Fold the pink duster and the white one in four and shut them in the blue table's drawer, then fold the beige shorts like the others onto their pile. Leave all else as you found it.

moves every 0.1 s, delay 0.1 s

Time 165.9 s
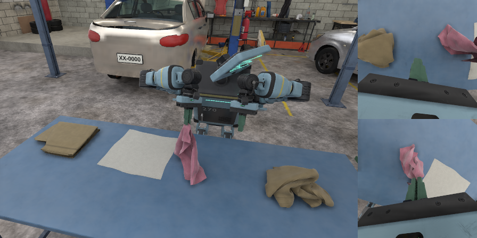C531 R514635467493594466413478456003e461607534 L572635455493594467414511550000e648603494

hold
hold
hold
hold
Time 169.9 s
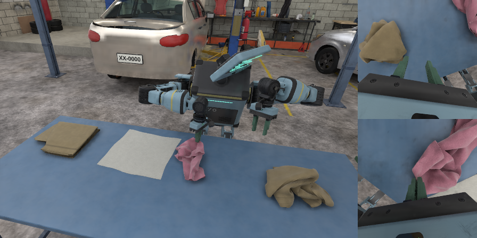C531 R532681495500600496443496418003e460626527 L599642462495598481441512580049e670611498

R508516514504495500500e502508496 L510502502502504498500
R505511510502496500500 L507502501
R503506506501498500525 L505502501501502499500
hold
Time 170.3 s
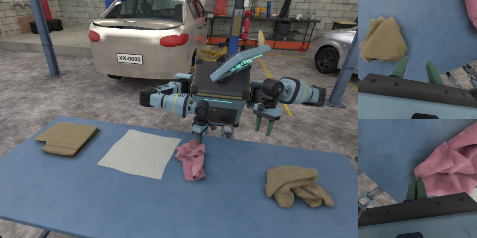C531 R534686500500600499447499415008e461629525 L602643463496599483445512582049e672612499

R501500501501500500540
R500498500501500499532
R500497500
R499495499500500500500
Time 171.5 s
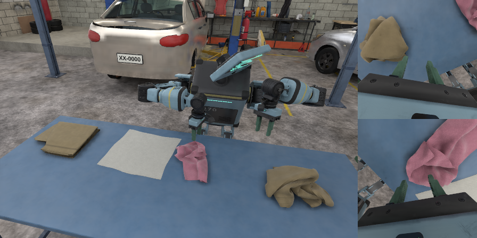C531 R528673494500600500452500412054e459624528 L602643463496599483445512583049e672612499

R484500470500490500500e503502497
R484500464500490500500e507501494
R483500459499491500500
R483501456499491501500
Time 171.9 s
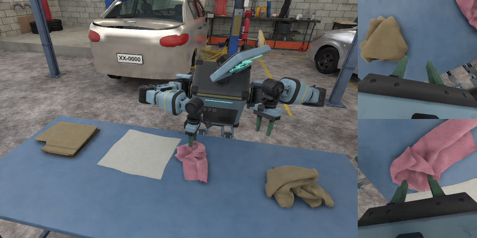C531 R521673477501600500467501406052e461626526 L602643463497599484445512583049e672613499

R483501455499491501500
R485501457499493500500
R489500464499495500500
R493500474499496500500
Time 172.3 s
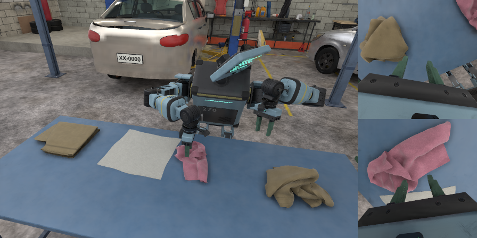C531 R516673460500600500477501403052e468627522 L602643463497599484445512583049e672613499

R496500484499497500500
R498500492
hold
R500501500
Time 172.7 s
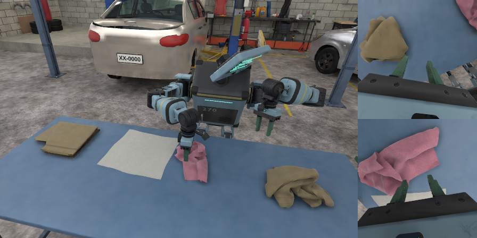C531 R515673454501600500480500402052e473628519 L602643463496599484445512583049e672613499

hold
hold
R500500499
R500500497500499500497
R501502495500497500500
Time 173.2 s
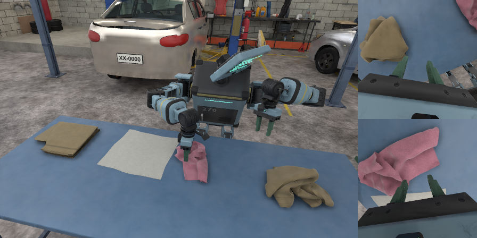C531 R515673454500600500480500402052e473628519 L602643463496599484445512583049e672613499

R501504492500496500500
R501506490500495501500
R501507489500493501500
R501509489500493500500
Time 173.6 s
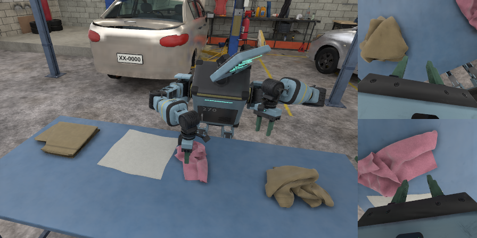C531 R515675451500600500487500401049e477629516 L602643463496599484445512583049e672613499

R501511490500493500500
R501513491500493500497
R501514492500493500500
R500514493500493500500
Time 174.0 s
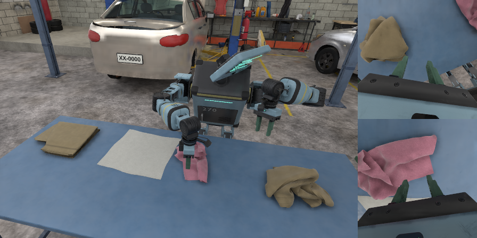C531 R516680446500600500498500400046e481632514 L602643463496599484445512583049e672613499

R499515494499494500500
R499517495499496500500
R499518496
R500517498
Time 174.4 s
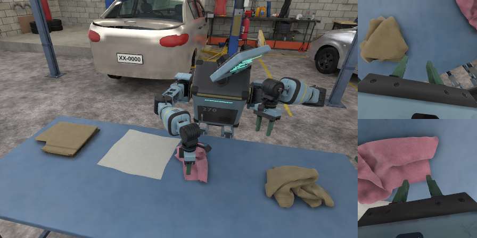C531 R516686444500600500505500400046e482635514 L602643463496599484445512583049e672613499

R500514500
R500509500
R500505500
R500503500
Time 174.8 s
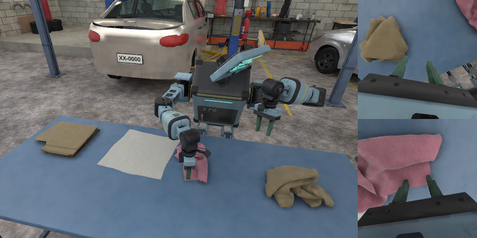C531 R516692443500600499505499400046e482638513 L602643463496599483445512583049e672613499

hold
hold
R500503501501500500495
R500503502501500500490
hold
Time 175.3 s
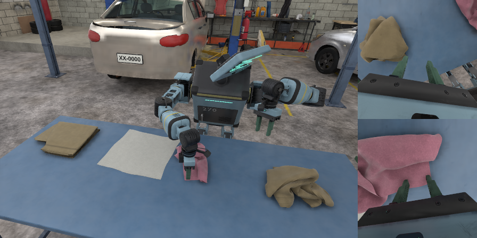C531 R516692444500600500505500400036e482638513 L602643463496599484445512583049e672613499

R500503502500500500497
R500503503
R500503503501500500495
hold
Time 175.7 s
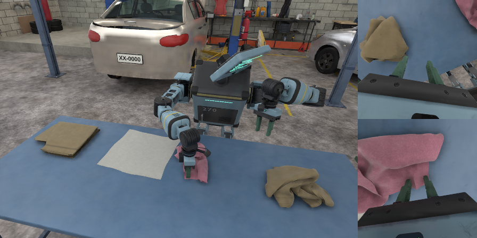C531 R516692444500600499505499400033e481638514 L602643463496599484445512583049e672613499

R500503502500500500497
R500503503
R500503503501500500495
R500503502
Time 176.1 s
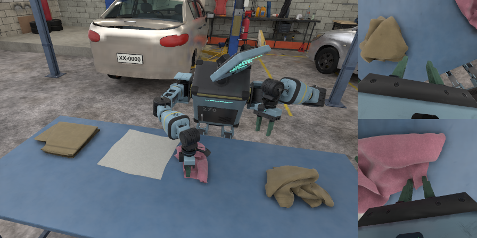C531 R516692445500600499505499400020e480638514 L602643463496599484445512583049e672613499

R500503502501500500496
R500503503
R500503503500500500496
hold
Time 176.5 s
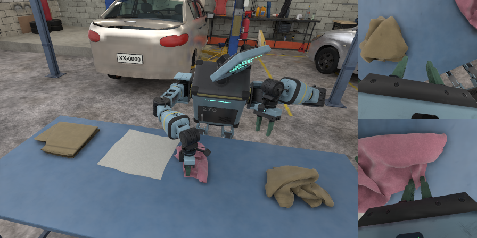C531 R516692446500600500505500400013e480638514 L602643463496599484445512583049e672613499

R500503502
hold
R500503502501500500493
R500503501501500500493
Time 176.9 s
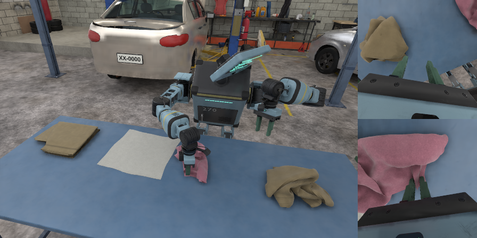C531 R516692446500600499505499400010e479638515 L602643463496599484445512583049e672613499

hold
hold
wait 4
R500501501
R501496501499501500500
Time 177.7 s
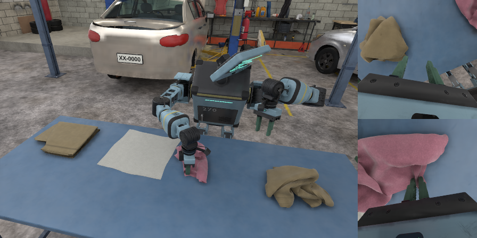C531 R516691446500600500505500400008e479638515 L602643463496599483445512583049e672613499

R502488502498501500500
R503480502497502500500
R504470502495502501495e495480504
R505464503494503501500
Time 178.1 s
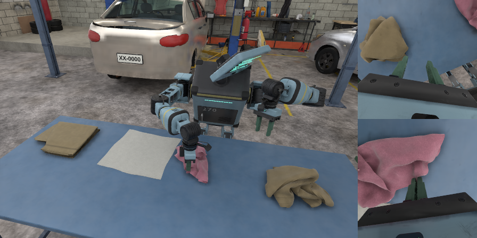C531 R517683447499600494503494400003e477633516 L602643463496599484445512583049e672613499

R506460504494503501500
R506459503494503501500
R507460503493503502500
R507461503493503502500
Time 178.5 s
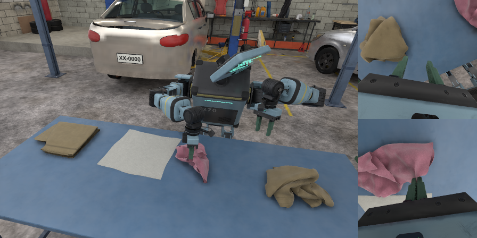C531 R520666449497599485499485401003e475623519 L602643463496599484445512583049e672613499

R508460504492503501500
R509460504492502501500
R510461504491502502500
R512461505491502502500
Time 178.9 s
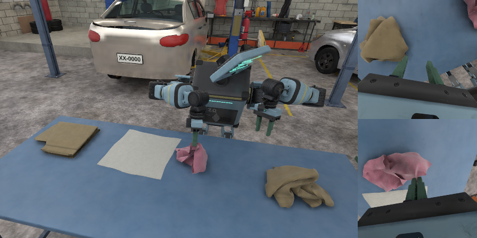C531 R523648451495596472495472404003e475615521 L602643463496599484445512583049e672613499

R512461505492502501500
R511460504492502501500
R511460503491502502500
R510460502491502502500
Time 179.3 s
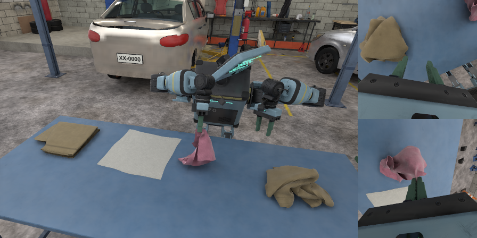C531 R528633453493592462493462408003e477608524 L602643463496599484445512583049e672613499

R509460500491502502500e510478508
R507460499491502501500
R506459498491502501500
R505459496490502501500
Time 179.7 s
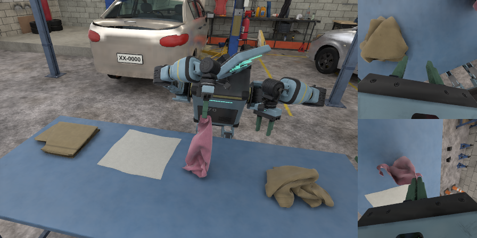C531 R532614453490585449491448415003e483597528 L602643463496599484445512583049e672612499

R505458496490502501500
R505459496490502501500
R504457496490502501500
R504458496490501501500e516489503
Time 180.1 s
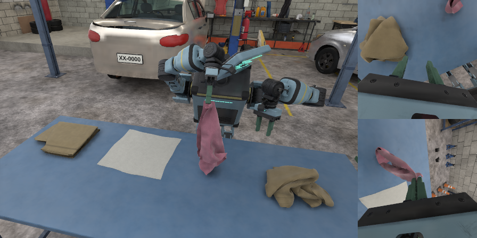C531 R534596452488577438489436424003e489590531 L602643463497599484445512583049e672612499

R504458496490502502500e517491503
R503461496490502502500
R503465497491502501500
R501472498493501500500e512496500 L500500500
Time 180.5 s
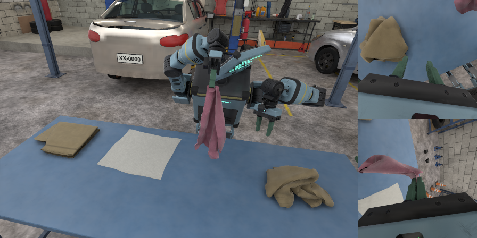C531 R535580450485569429488427432003e495587532 L602643463496599484445512583049e672612499

R501481498495501500500
R500490498
R500495500498500501500
R500498500
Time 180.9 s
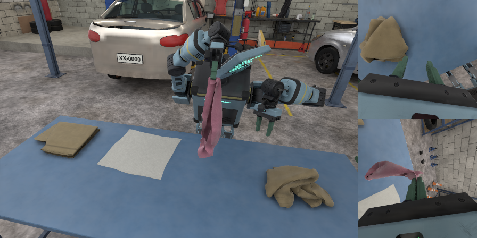C531 R536573450485564425487423437003e499585533 L602643463496599484445512583049e672612499

R499500500500500500500
hold
hold
hold
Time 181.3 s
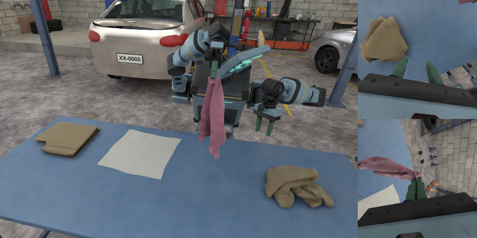C531 R535573450485564425487423437003e499585533 L602643463496599484445512583049e672612499

hold
hold
hold
hold
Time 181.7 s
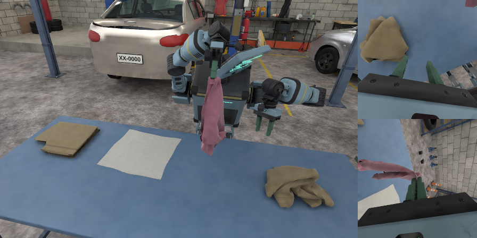C531 R535573450485564425487423437003e499585533 L602643463496599484445512583049e672612499

hold
hold
hold
hold
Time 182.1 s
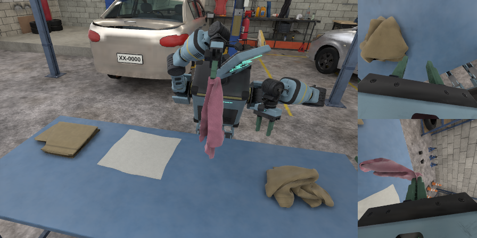C531 R535573450485564425487423437003e499585533 L602643463496599484445512583049e672612499

hold
hold
hold
hold
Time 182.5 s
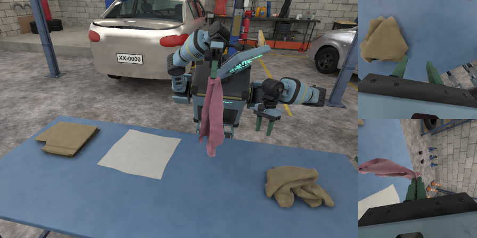C531 R535573450485564425487423437003e499585533 L602643463496599484445512583049e672612499

hold
hold
hold
hold
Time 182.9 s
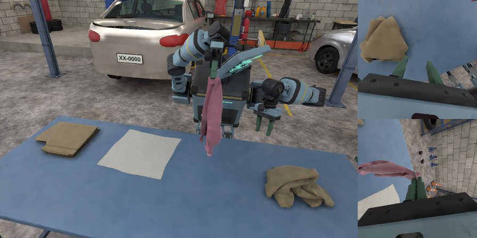C531 R535573450485564425487423437003e499585533 L602643463496599484445512583049e672612499

hold
hold
hold
hold
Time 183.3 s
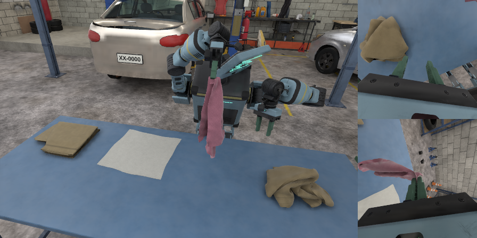C531 R535573450485564425487423437003e499585533 L602643463496599484445512583049e672612499

hold
hold
hold
hold
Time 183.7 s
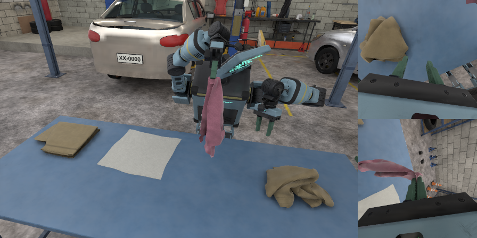C531 R535573450485564425487423437003e499585533 L602643463496599484445512583049e672612499

hold
hold
hold
hold
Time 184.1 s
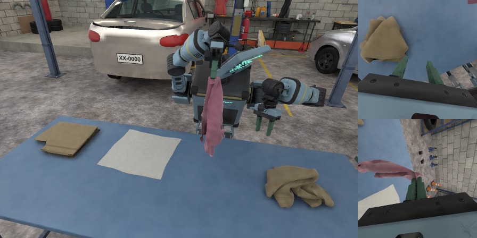C531 R535573450485564425487423437003e499585533 L602643463496599484445512583049e672612499

hold
hold
hold
hold
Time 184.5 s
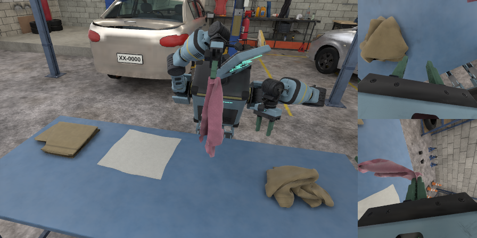C531 R535573450485564425487423437003e499585533 L602643463496599484445512583049e672612499

hold
hold
hold
hold
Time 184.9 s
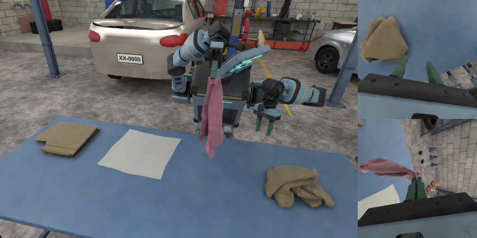C531 R535573450485564425487423437003e499585533 L602643463496599484445512583049e672612499

hold
hold
hold
hold
hold
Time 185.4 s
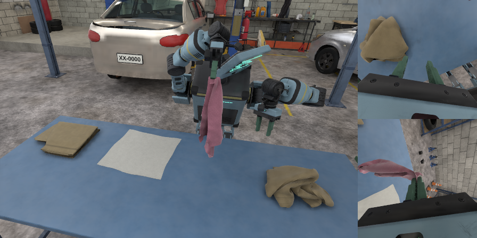C531 R535573450485564425487423437003e499585533 L602643463496599484445512583049e672612499

hold
hold
hold
hold
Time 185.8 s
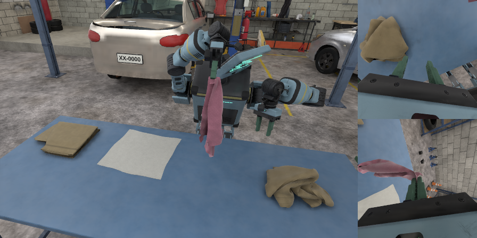C531 R535573450485564425487423437003e499585533 L602643463496599484445512583049e672612499

hold
hold
hold
hold
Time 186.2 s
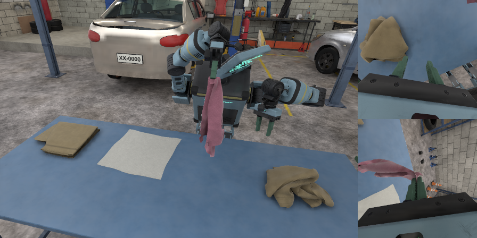C531 R535573450485564425487423437003e499585533 L602643463496599484445512583049e672612499

hold
R500500500499501499500
R500500500499502497500 L500500500500501501500
R500500500499505495500 L499501499500502502500
R500500500498507492500 L499501499500503503500
R500499500497509490500 L499501499500505503500
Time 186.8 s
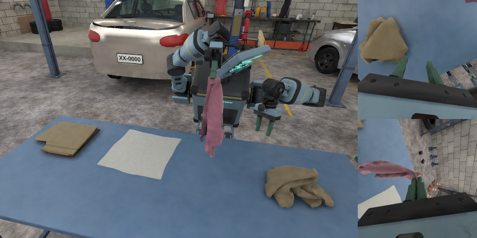C531 R535573450485564425482424438003e499585533 L602643463495598483446511583049e673613499

R498499500497511488500 L498501499500506504500
R499500500496512487500 L498501499500506505500
R499500500496512486500 L499501498501506505500
R499500500496512486500 L498501498501506505500
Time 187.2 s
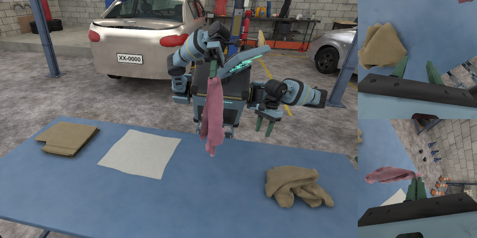C531 R535573450484564425459426446003e499585533 L601643462488598484452508587049e675615500

R499500500496512486500 L498501498500506505500
R499500500496512486500 L498501498500506504500
R499500501497512486500 L498500498500506505500
R499500501497512486500 L497501497500506505500
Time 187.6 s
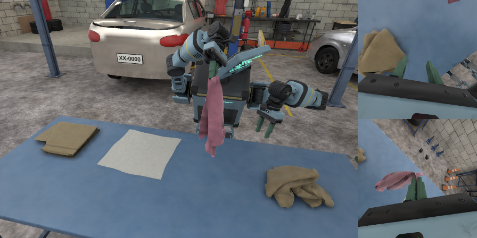C531 R535573450484564425436436459003e498586532 L600644461480597486460505592049e677618500

R499500500496512486500 L498501497500506505497e505503502
R499500500496512487500 L498501497501506505500
R499500500496512487500 L498500497500506505500
R499500500496512486500 L498501497500507504500
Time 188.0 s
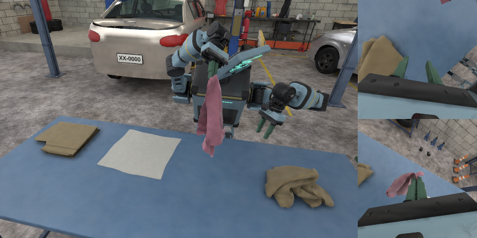C531 R534573450484564425416452476003e498586532 L599644460470595488470502595046e679620501

R499501500497512486500 L498500497500507504500
R499500500497512486500 L497500497501506505500
R499500500496512486500 L497500496501506505500
R499500501496512486500 L498501496500506505500
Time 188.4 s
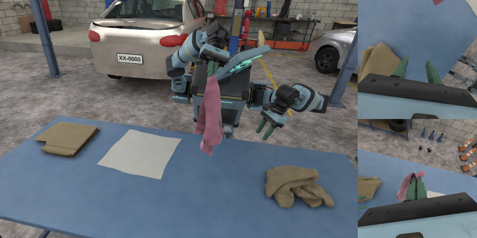C531 R534573450485564425406468492003e498586532 L598644458464593491478501598046e680622500

R499500501496512486500 L498501496500506505500
R499500500496512486500 L498500496500506505500
R499500500497512487500 L498500497500506505497
R499500500497512487500 L497500496500506505500
